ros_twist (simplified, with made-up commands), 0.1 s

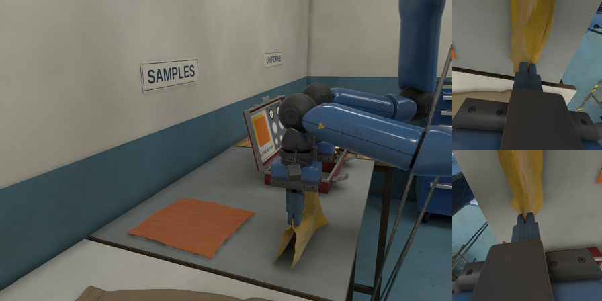R 299 -46 108, 0 1 -100, 99 -14 0, 2. L 323 145 107, 0 0 -100, -99 13 0, 3. Base. Camera 257 830 457, 29 -92 -28, -96 -29 -3

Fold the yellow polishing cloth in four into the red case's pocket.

right_twist: {linear: {x: -0.028, y: -0.027, z: 0.053}, angular: {x: 0.00, y: 0.00, z: 0.00}}
right_gripper: {position: 0.001}
left_twist: {linear: {x: -0.022, y: -0.025, z: 0.052}, angular: {x: 0.00, y: 0.00, z: 0.00}}
left_gripper: {position: 0.002}
cmd_vel: {linear: {x: 0.000, y: 0.000}, angular: {z: 0.00}}
